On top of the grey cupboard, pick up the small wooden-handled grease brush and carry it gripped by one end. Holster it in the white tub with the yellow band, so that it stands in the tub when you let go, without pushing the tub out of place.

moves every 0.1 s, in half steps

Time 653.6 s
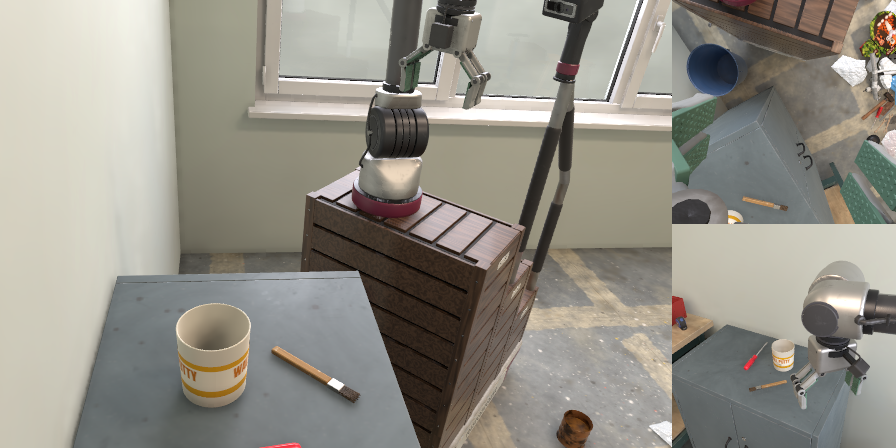C530 R557571503500600499582500443112

R501498503
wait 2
R504496502
R499500497500496500492
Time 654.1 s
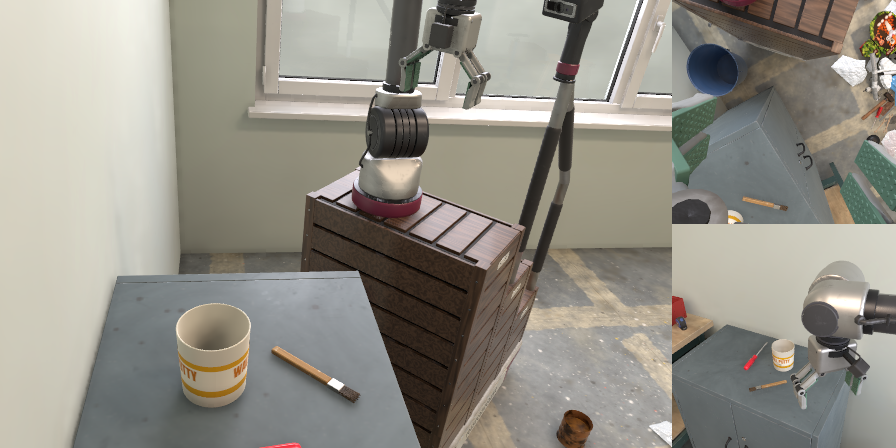C530 R557571503500600499582500443112

R491506486500490500500
R479516471500482500491
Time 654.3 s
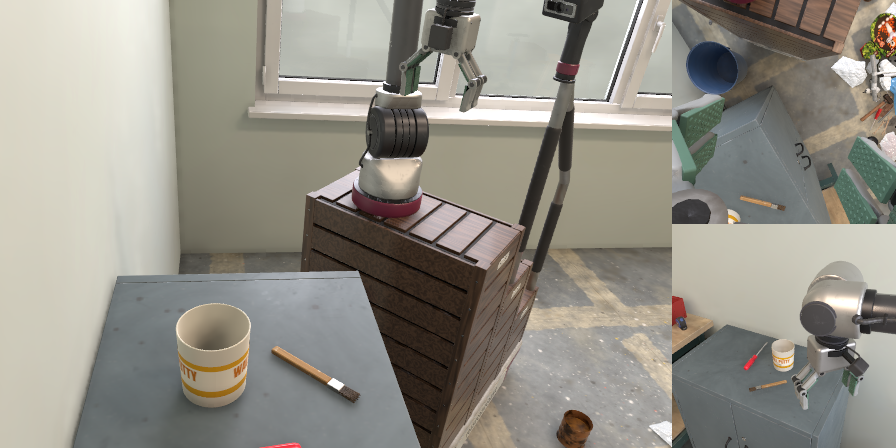C530 R556572502500600499584500445104

R469524456500472500500
R461530445500466500491
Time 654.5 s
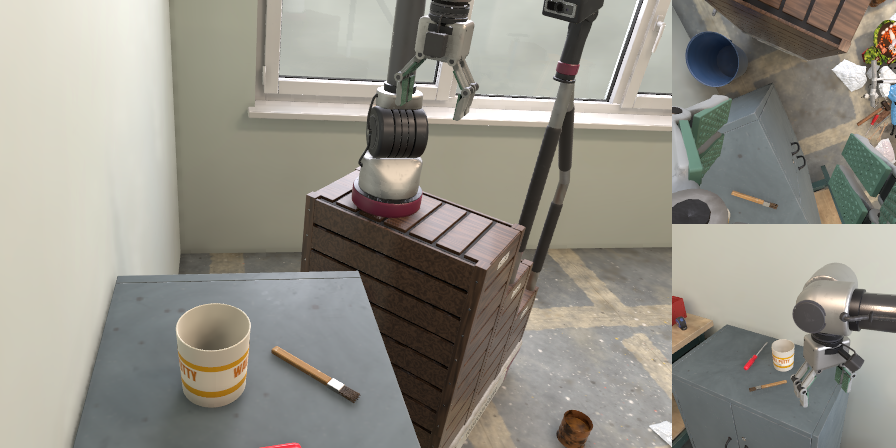C530 R552575497500600500589499454096

R458534443499464502500
R457536441497464501491
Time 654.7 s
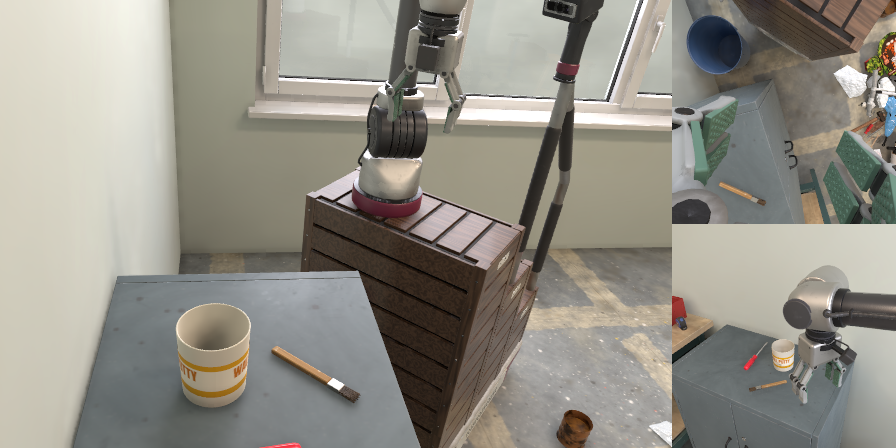C530 R548579491500600500594500466087

R456538438497464501500
R454540437499464502491
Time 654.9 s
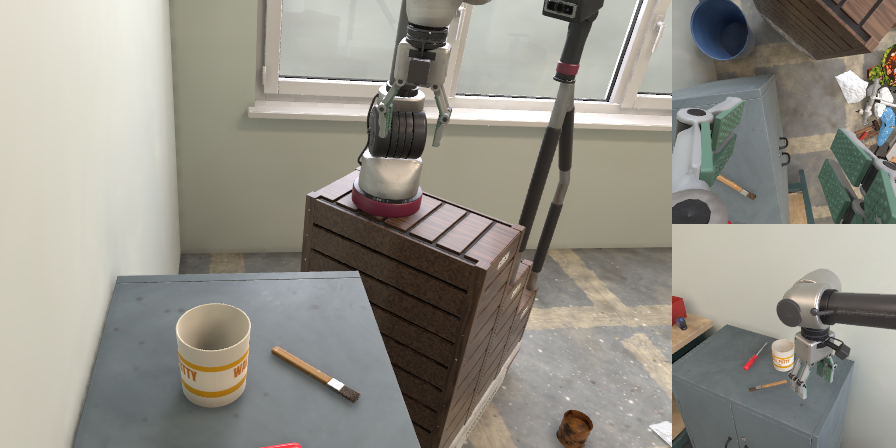C530 R543583484501600500598499479079

R452540436499464502500
R451542435497464501492
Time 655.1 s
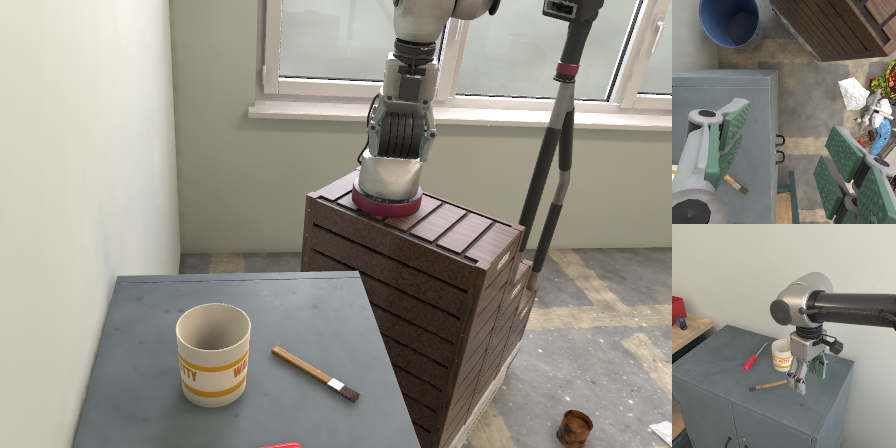C530 R538587477501600500600499492070

R452544433497464501500
R452546433497464501491
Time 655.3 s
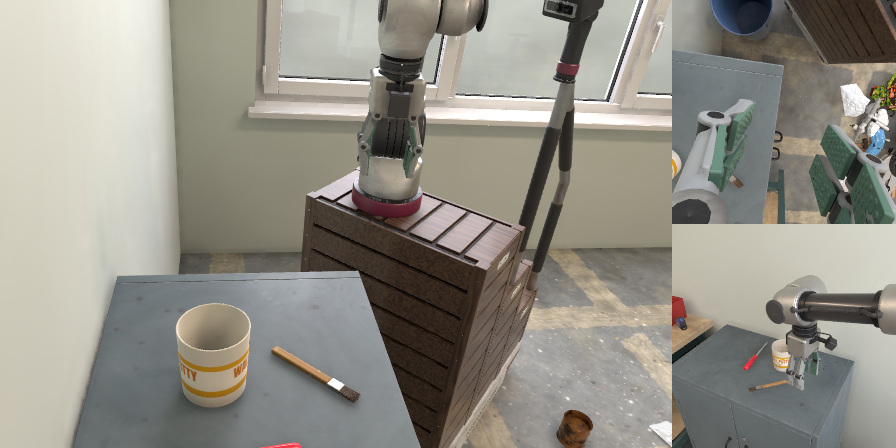C530 R532592470501600500600499505062

R450548433499464502500
R450550433499466502492
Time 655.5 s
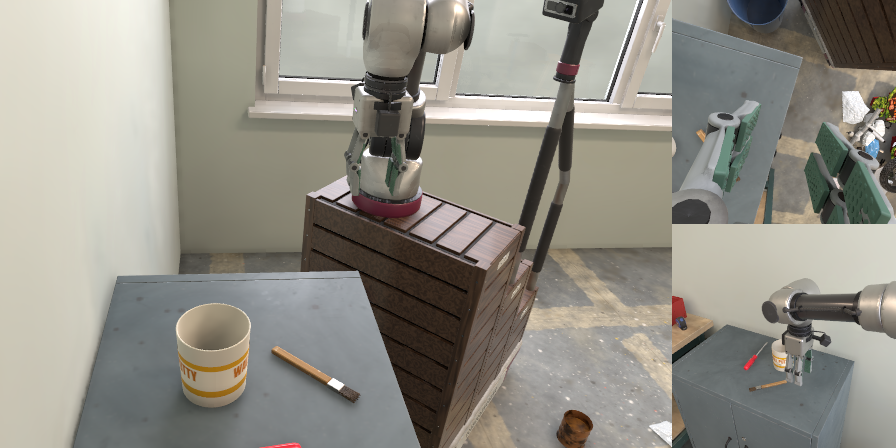C530 R527597463501600500598499519053

R451552431497466501500
R452552432497464501500
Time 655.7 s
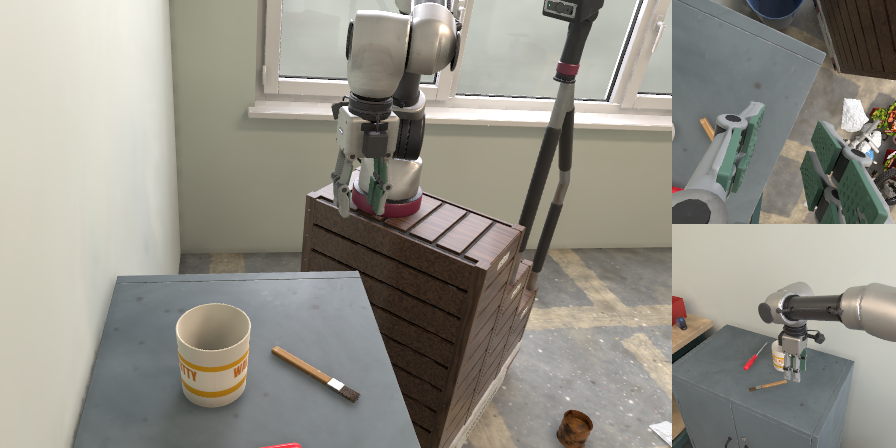C530 R522603455501600500595499531045

R452554433497464501500
R452556433497464501500
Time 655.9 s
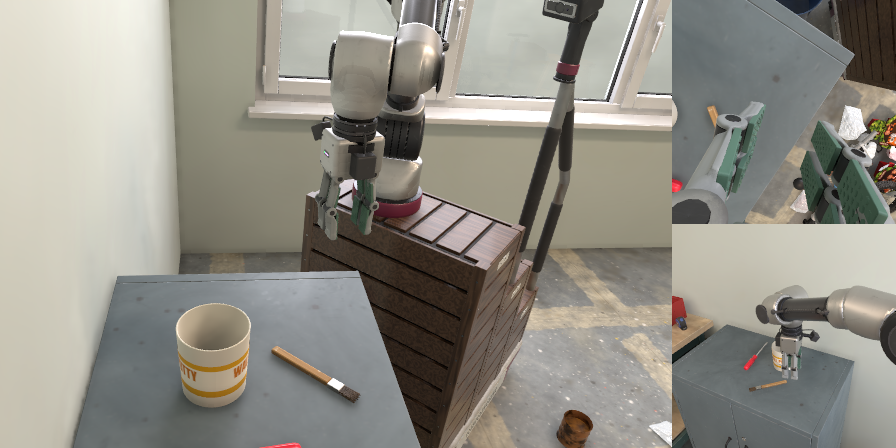C530 R517609448501600501590499543045

R451558435497464501500
R454562437499464502500
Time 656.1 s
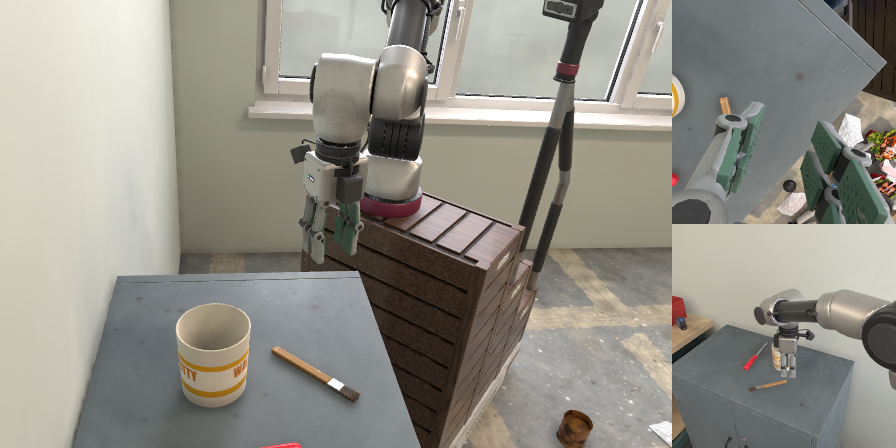C530 R512614443501600500585499552045

R455564440499464502500
R459568442497464501500
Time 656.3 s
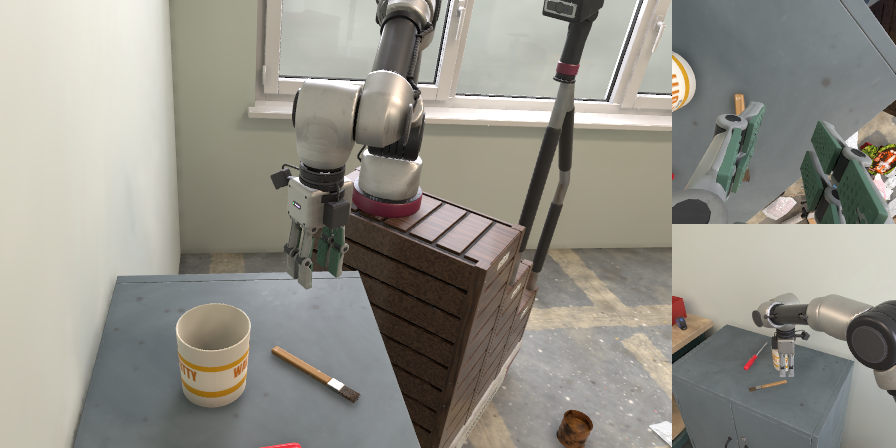C530 R506623434500600501576499565045

R460572447497464501500
R467572455497468501500
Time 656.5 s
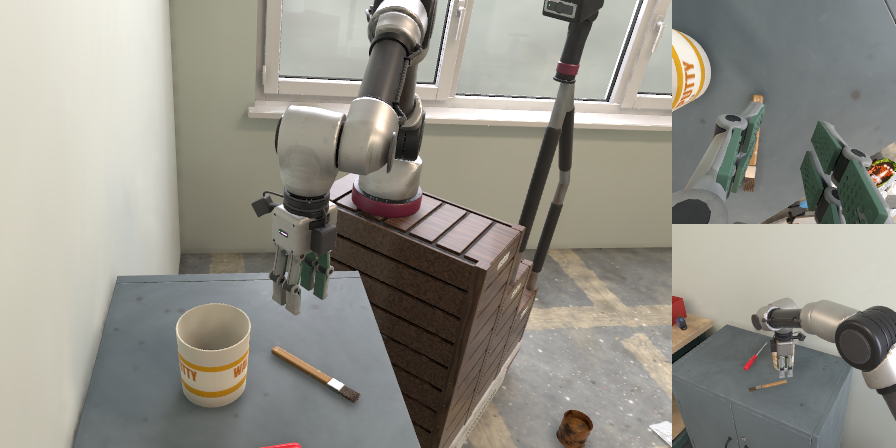C530 R502630428500600501566499575045

R477568467497476501500
R486556479497486501500
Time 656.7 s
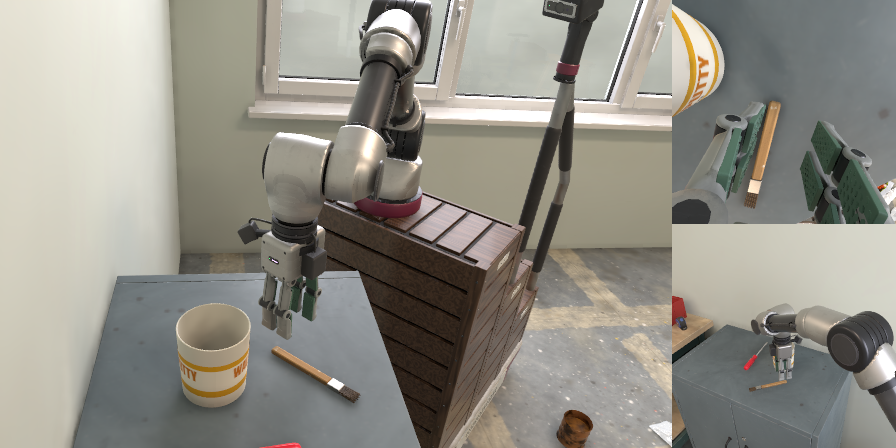C530 R500636425501600501560499580045

R492542489
R497526496
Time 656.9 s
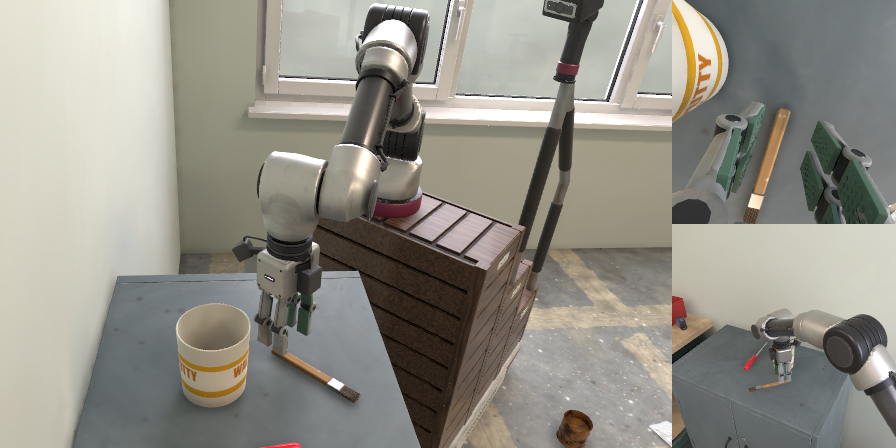C530 R498643423500600501557499582045

R499510502
hold
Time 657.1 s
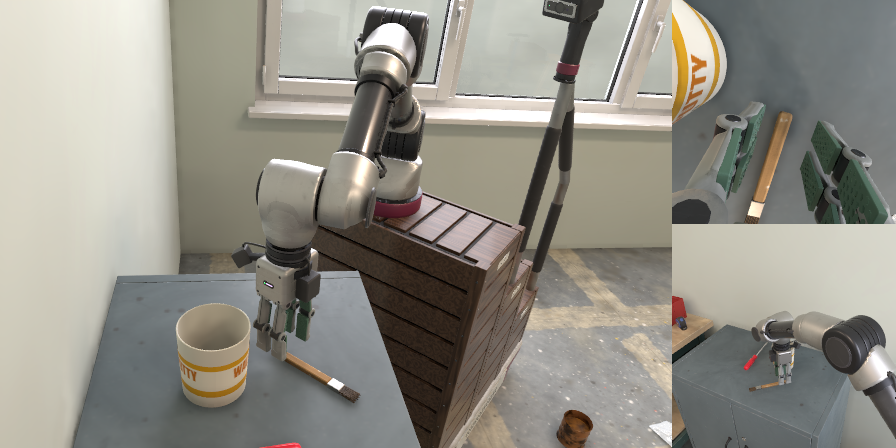C530 R498645423500600500557500582045

hold
hold
hold
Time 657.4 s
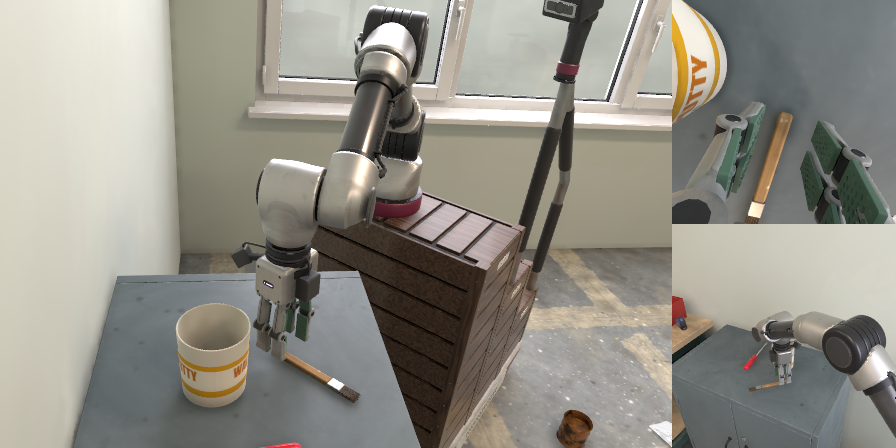C530 R498645423500600500557500582045

hold
R503494504
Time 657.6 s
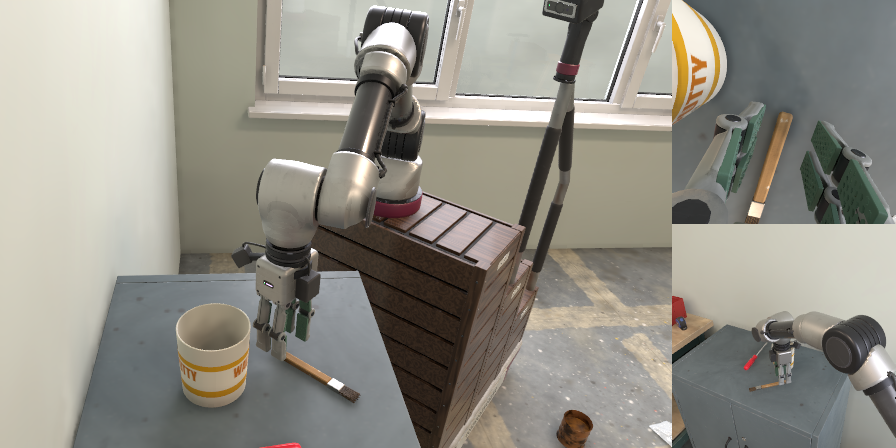C530 R498645423500600500557500582045

hold
hold
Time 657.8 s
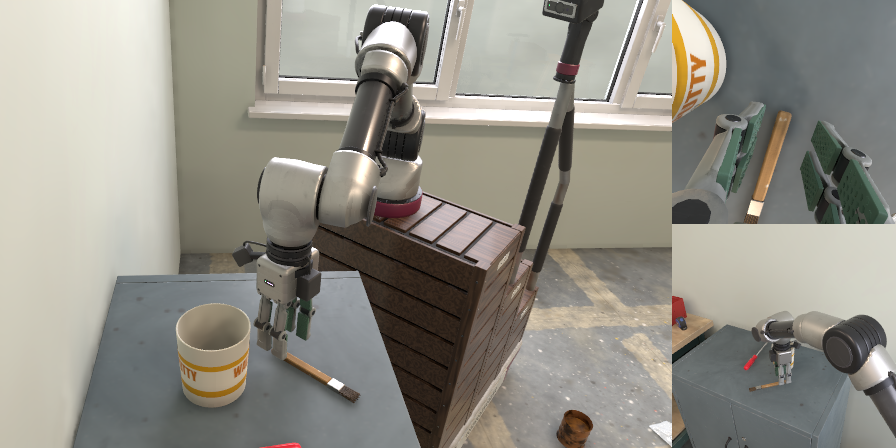C530 R498645423500600500557500582045

hold
hold
hold
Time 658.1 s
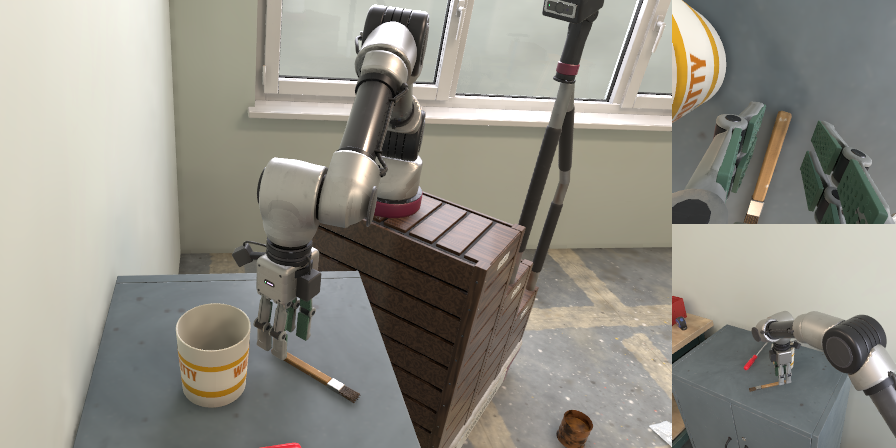C530 R498645423500600500557500582045

hold
hold
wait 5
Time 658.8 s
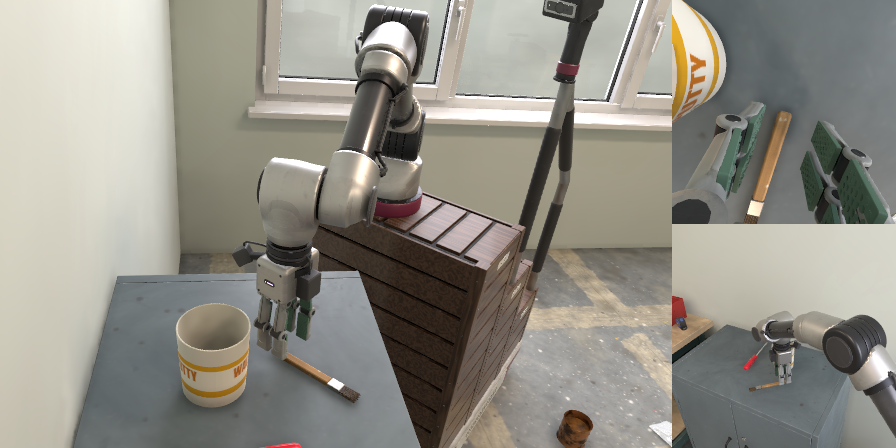C530 R498645423500600500557500582045

hold
hold
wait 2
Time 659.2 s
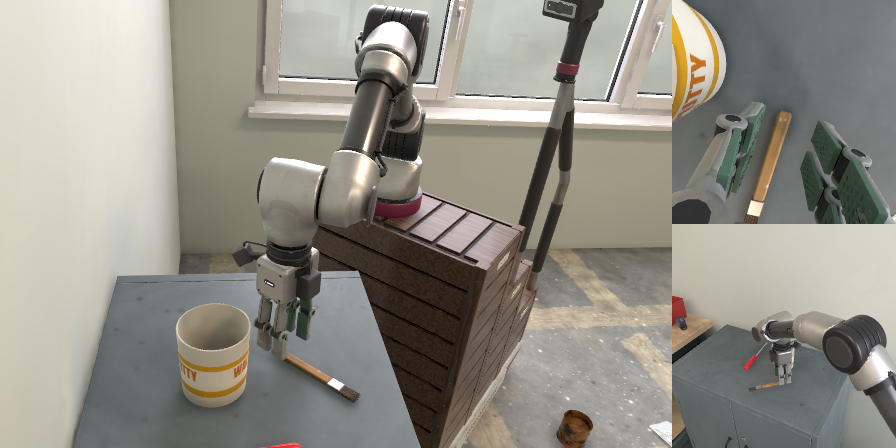C530 R498645423500600500557500582045

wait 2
R500502500
R499506502
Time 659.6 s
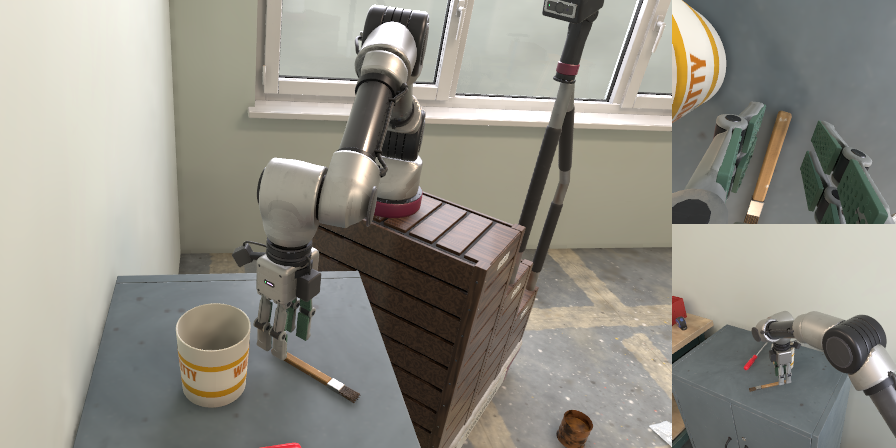C530 R498645423500600500557500582045

R501506503
R501506503
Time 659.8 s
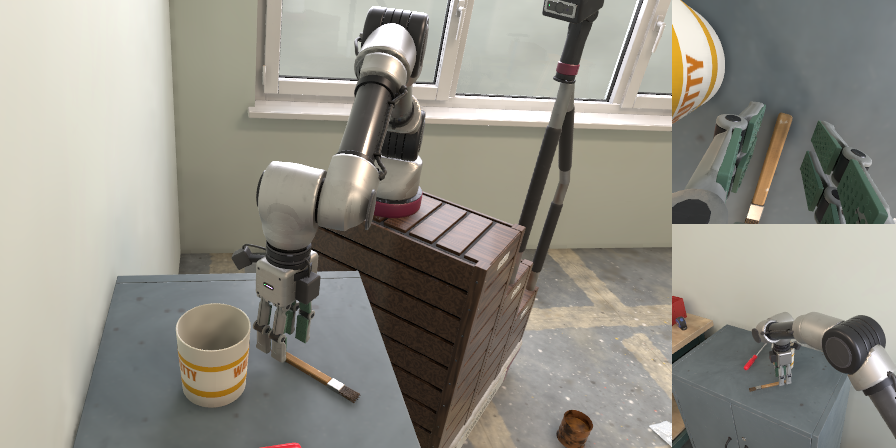C530 R498646423500600500557500582045

R501506503
R501508503
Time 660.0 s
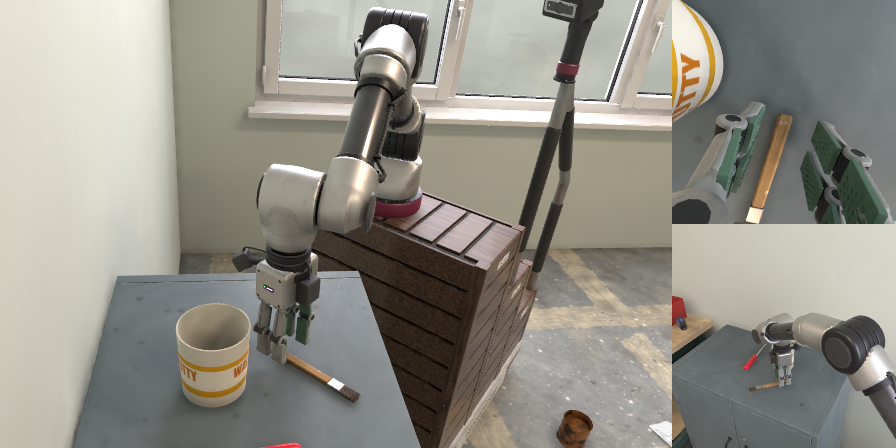C530 R498647423500600500557500582045

R501506503
R501506503
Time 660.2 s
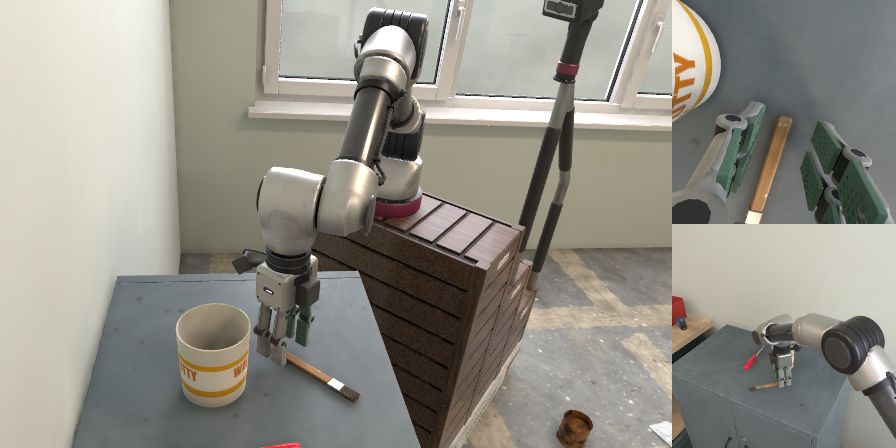C530 R498648423500600500557500582045

R501506503
R500506500
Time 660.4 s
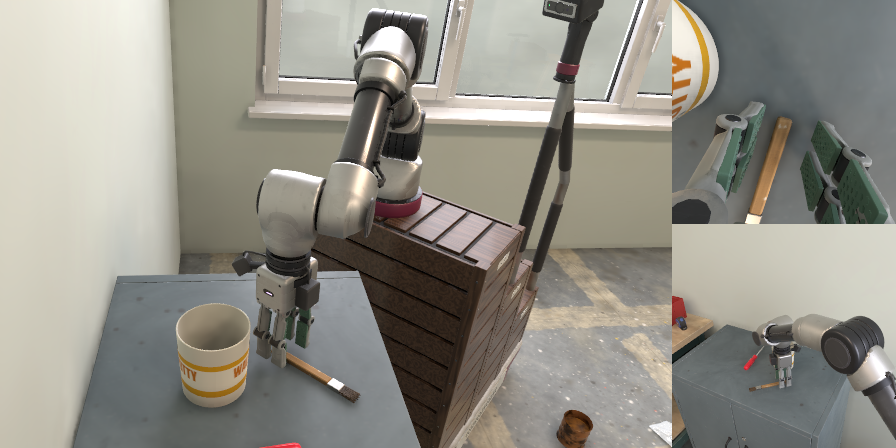C530 R498649423500600500557500582045

R500506500
R501506503
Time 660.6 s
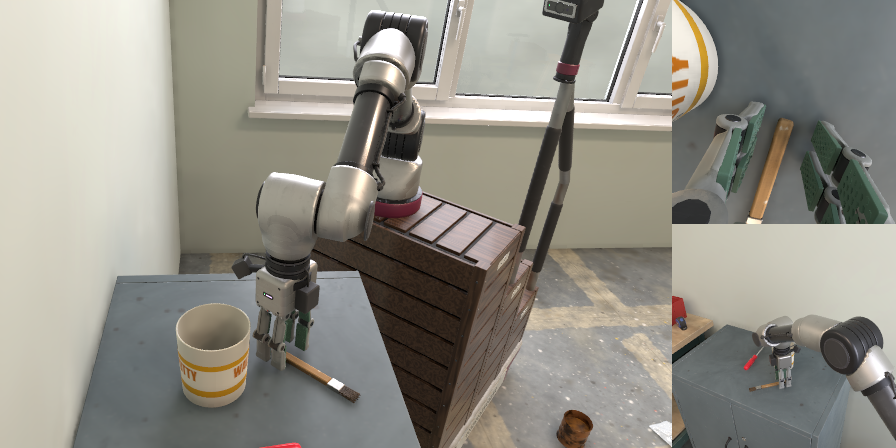C530 R498650423500600500557500582045

R501506503
R501506503
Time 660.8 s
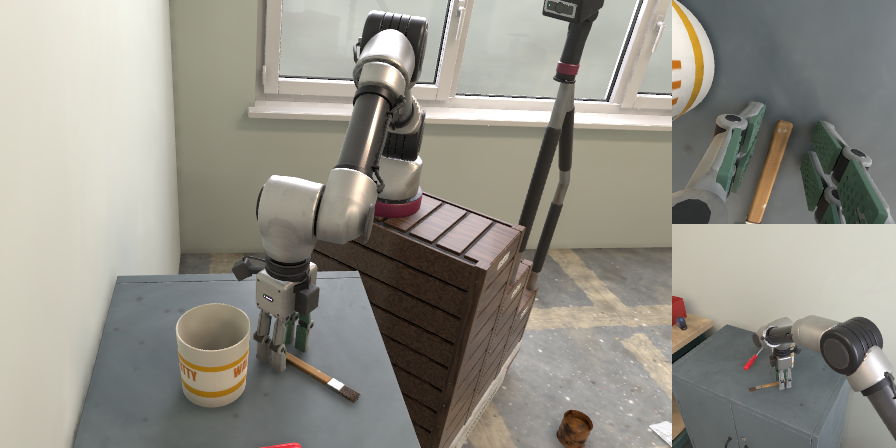C530 R498651423500600500557500582045

R502508501
R501496503
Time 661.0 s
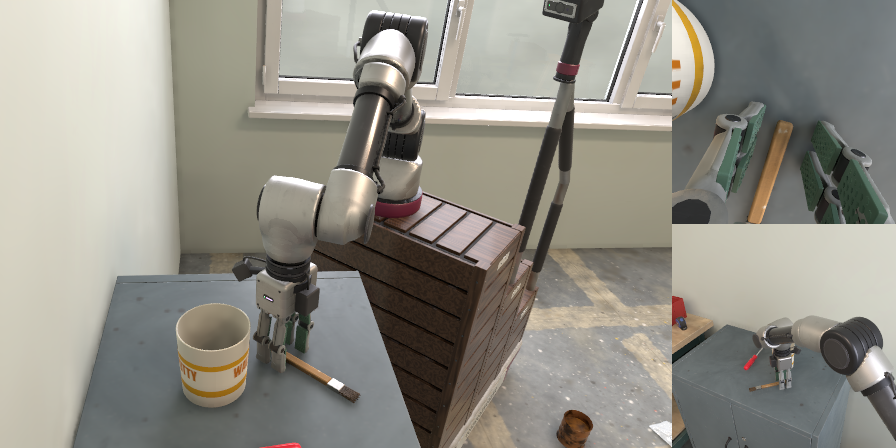C530 R498651423500600500557501582045

R501496503
hold
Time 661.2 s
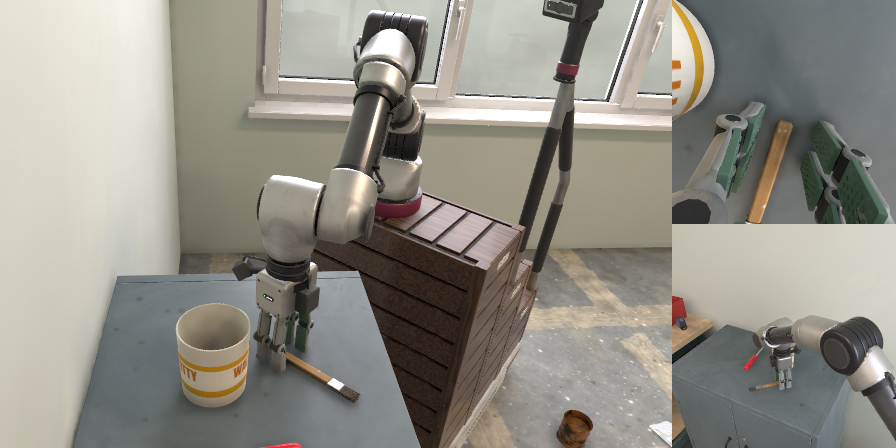C530 R498651423500600500557500582045

hold
hold
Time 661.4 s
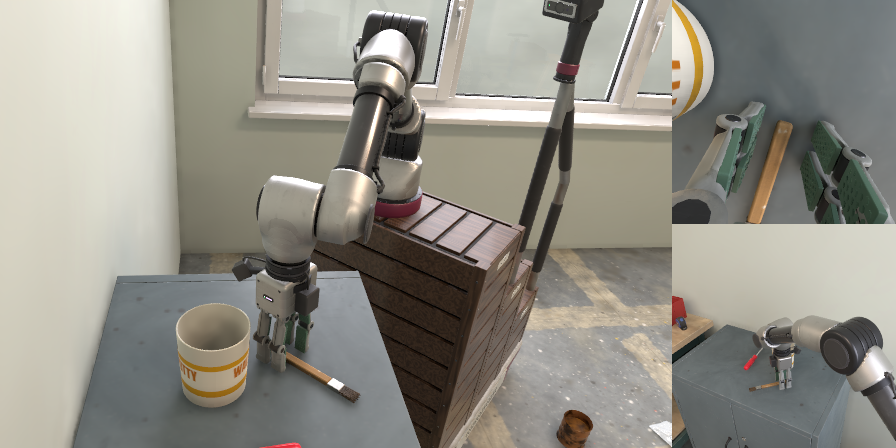C530 R498651423500600500557500582045

hold
R502496501500498500460
R502494501500498500460
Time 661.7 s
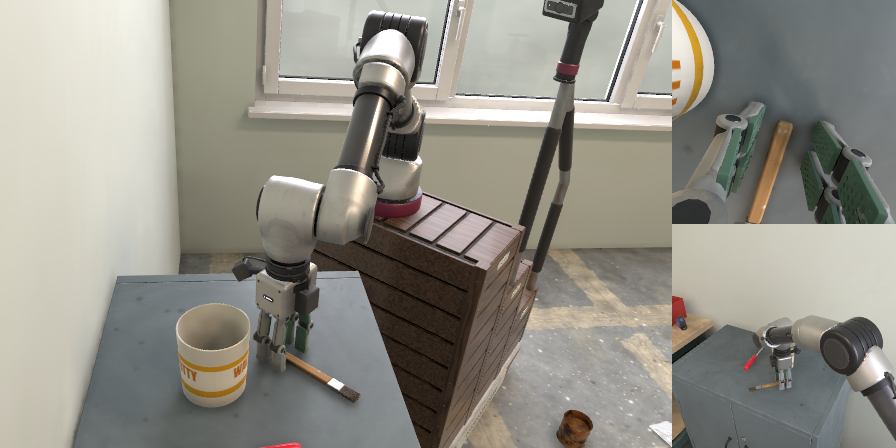C530 R498651423500600500557500582045

R500494500500500500460
hold
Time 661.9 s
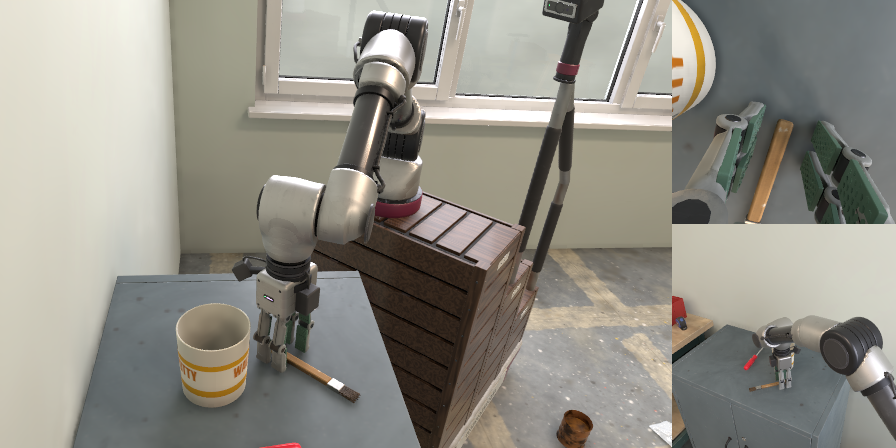C530 R498651423500600500556500583045

hold
R501498503500500500465
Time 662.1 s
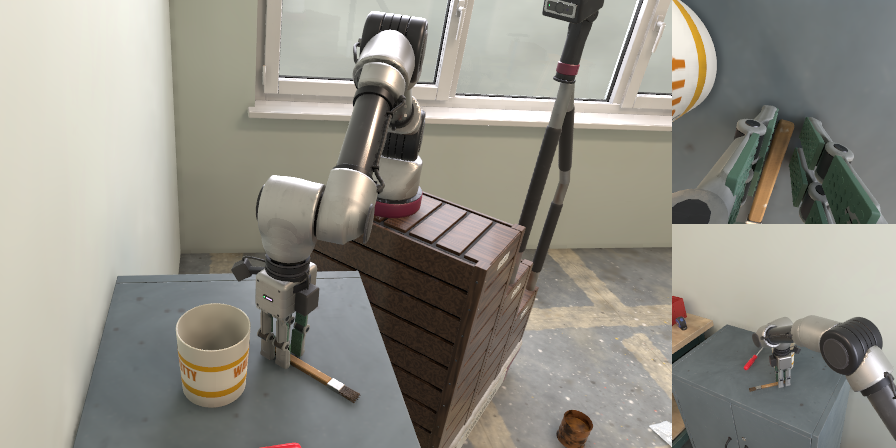C530 R498651423500600500557500582024

hold
hold
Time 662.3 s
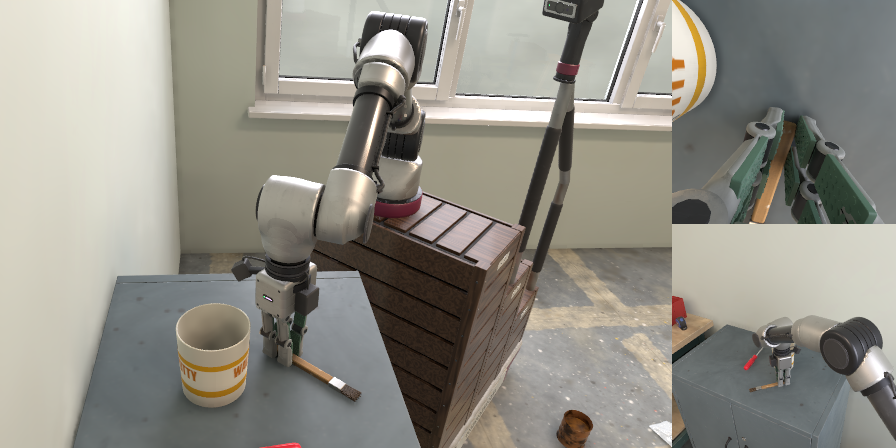C530 R498651423500600500557500582013

R501496503
hold
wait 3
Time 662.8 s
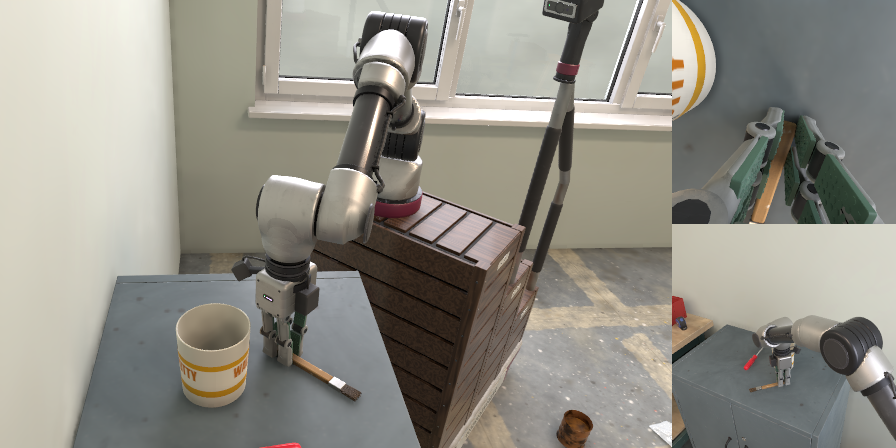C530 R498651423500600500557500582013

R501482503
R501466503
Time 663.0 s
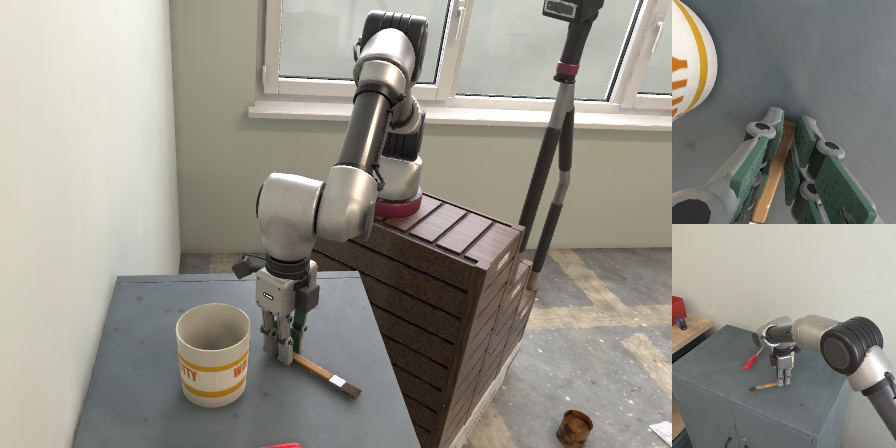C530 R498649423500600500557500582013

R499448502499498502500
R495434504500498504500
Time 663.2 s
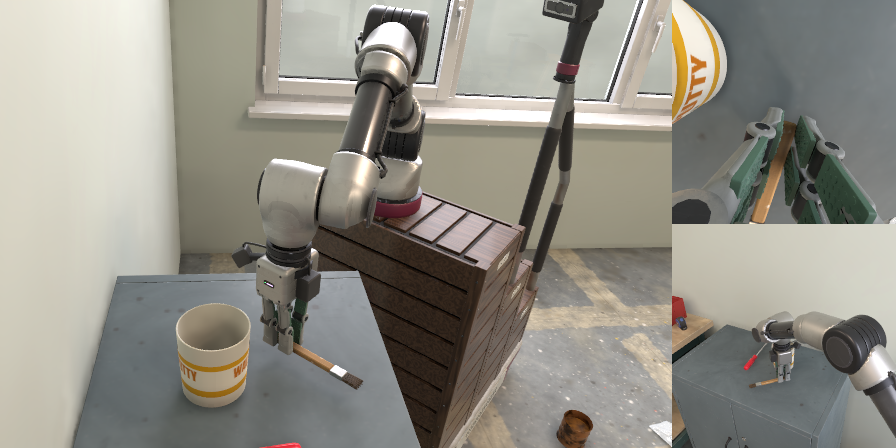C530 R498644423499600500556501583013

R489416508502496508500
R479404509505494512500
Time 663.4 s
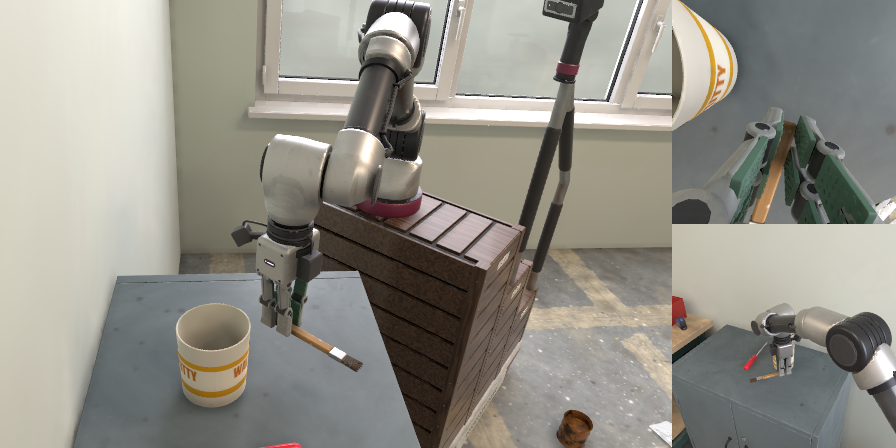C530 R496634424496600501555502584013

R468402513507494517500
R459408517509492525500
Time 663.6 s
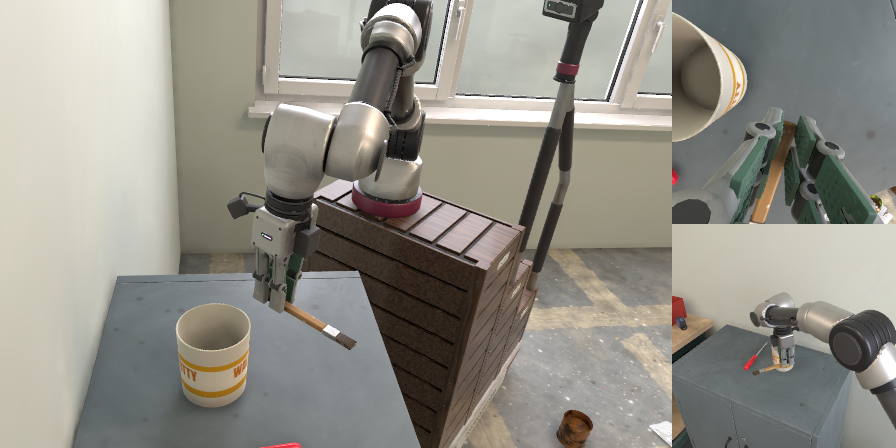C530 R493627425491600502553503585013

R452420518511490531500
R448430513512490533500
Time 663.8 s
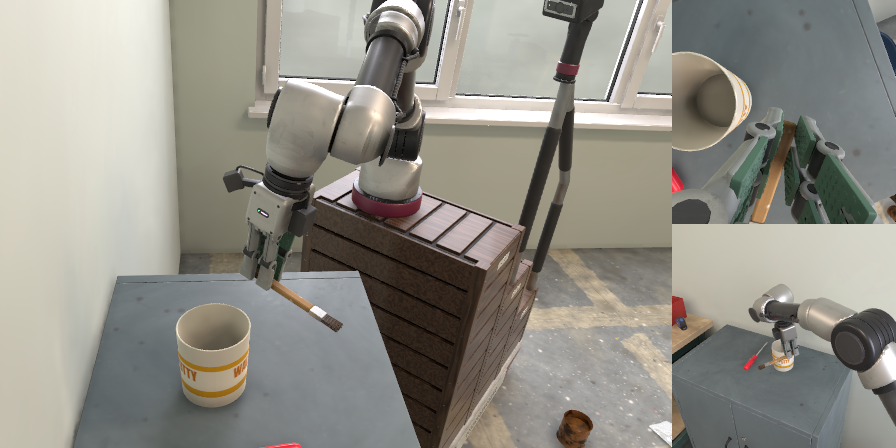C530 R488618427481598505550505587013

R448442509511490535500
R452450506511490535500
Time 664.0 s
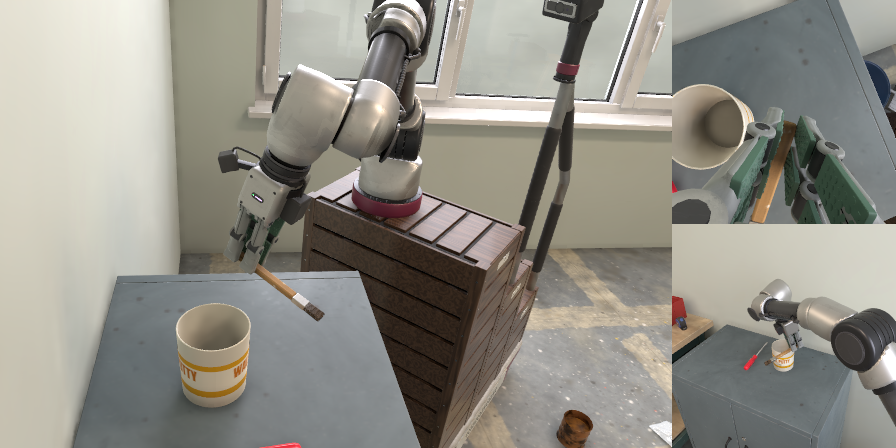C530 R481610428466594509545508589013

R454456501511488535500
R456458497511488535500
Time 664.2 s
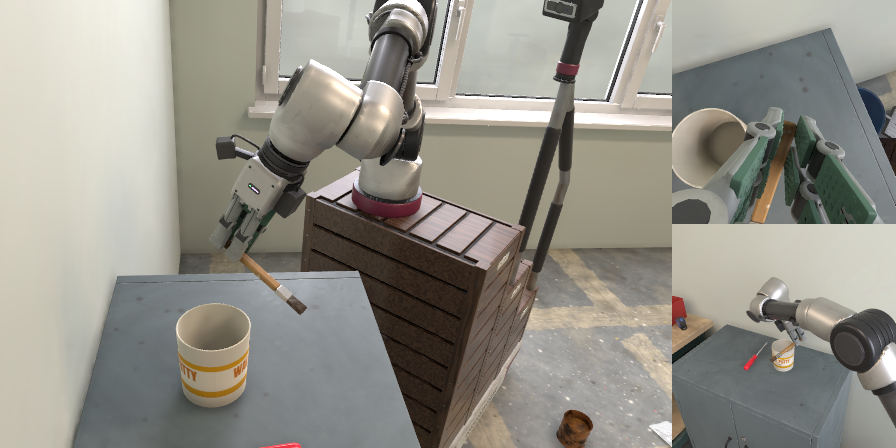C530 R477606428454588511540509591013

R460462495509488534500
R462464491509488534500
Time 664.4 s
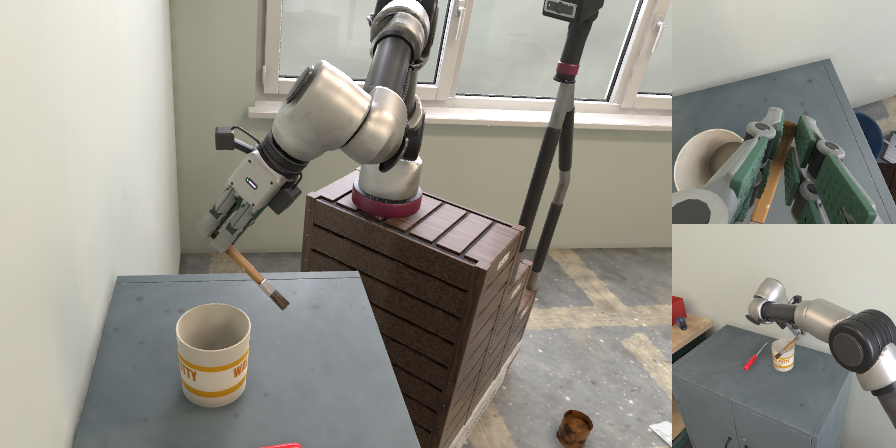C530 R472602427444582512535511593013

R465464488511488535500
R470466484511488535500
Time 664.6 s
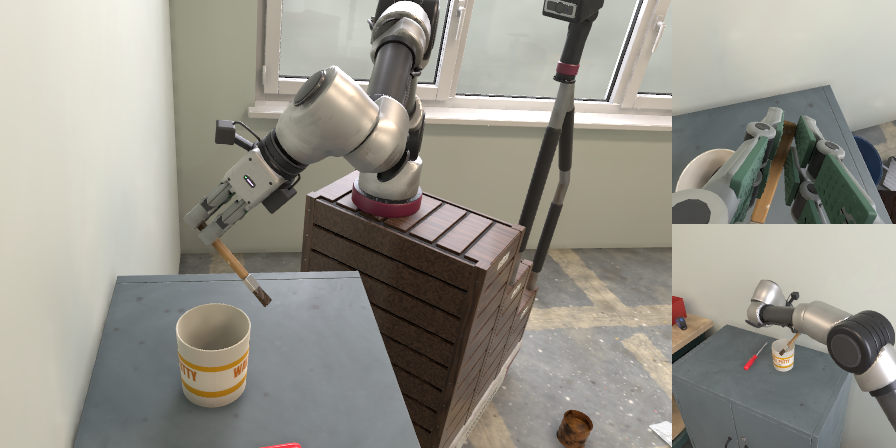C530 R469598425434574513530511595013

R475468480509486534500
R478470477509484534500
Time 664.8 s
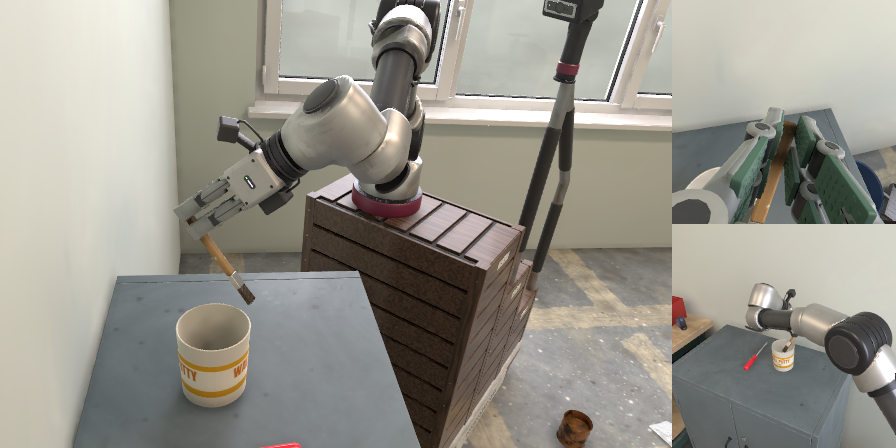C530 R467596424427567512526511596013

R485470474509484534500
R490474472510484532500
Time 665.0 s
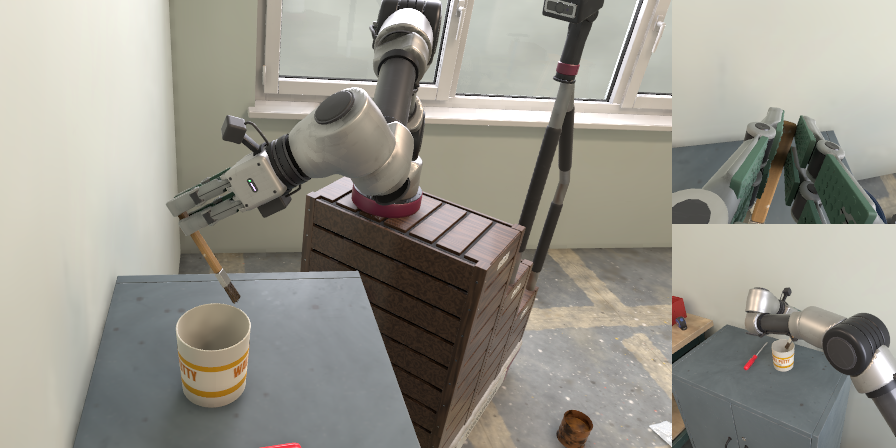C530 R465592420417555509518510598013

R495476468510484532500
R498478465510482532500
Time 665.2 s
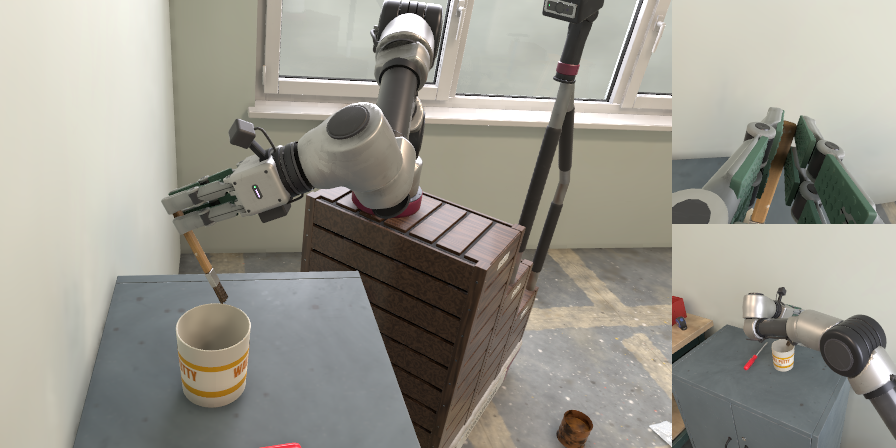C530 R464589416411545507511508599013

R504478463510482532500
R506480463508482532500
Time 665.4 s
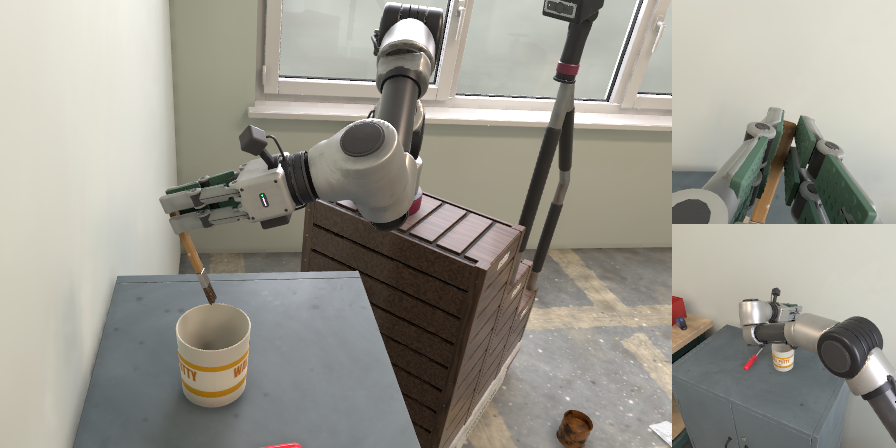C530 R464588414407537503506506600013

R513484462508482532500
R517488464506482531500
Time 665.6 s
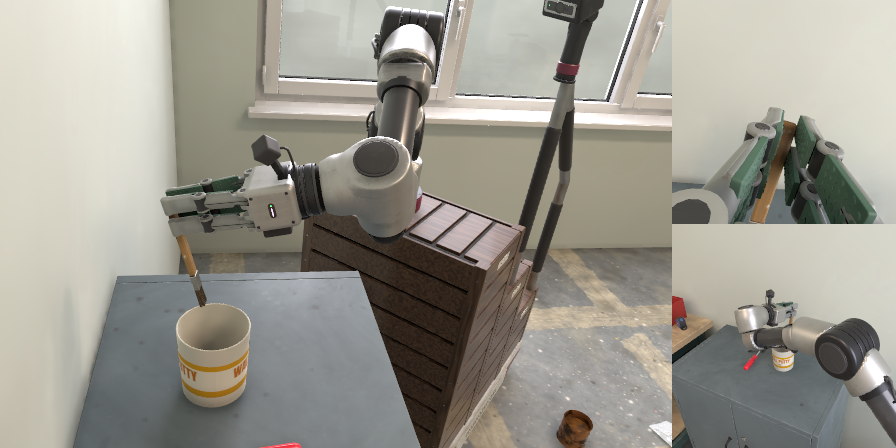C530 R466586408403524497498502600013

R518490471504484527500
R513492480503488520500
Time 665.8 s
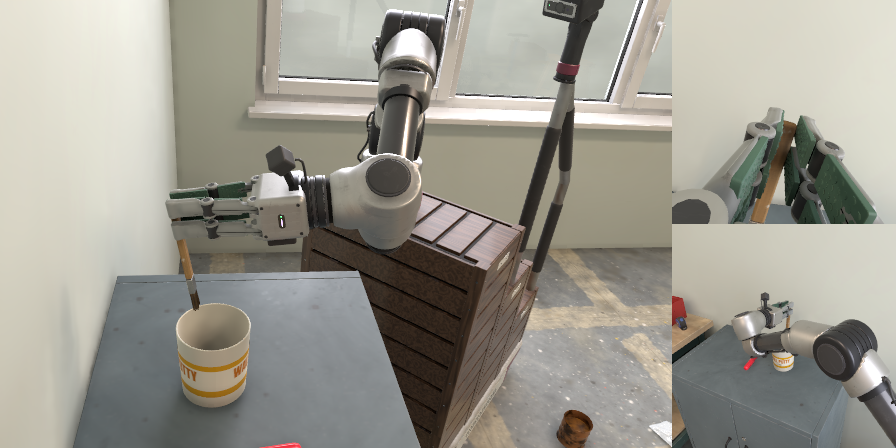C530 R467585406402516494494501600013

R507496490502494510500
hold
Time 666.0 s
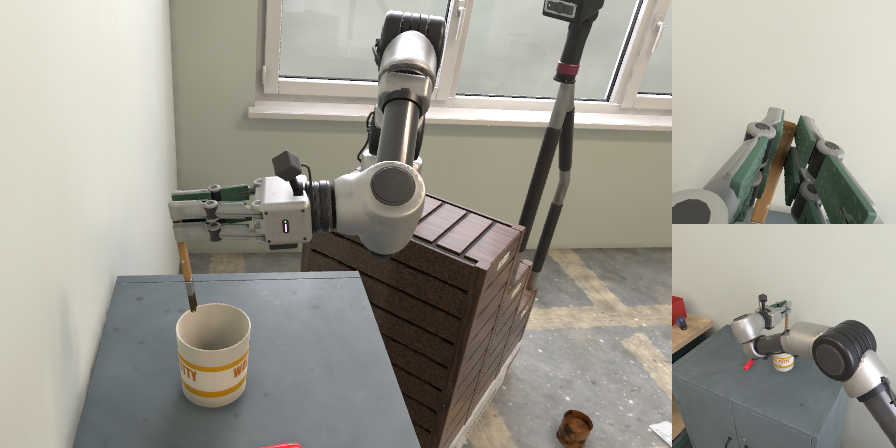C530 R468585404401512491491500600013

R501498503
R501496503
hold
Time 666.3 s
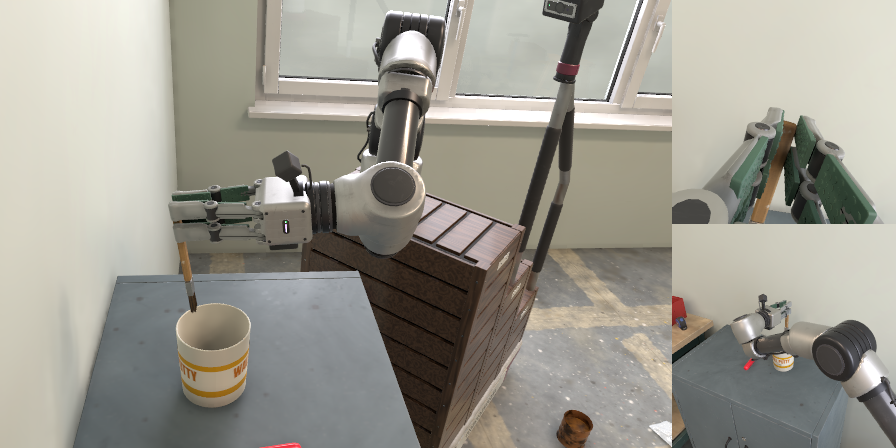C530 R468585404401512491491500600013

hold
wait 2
R501500503
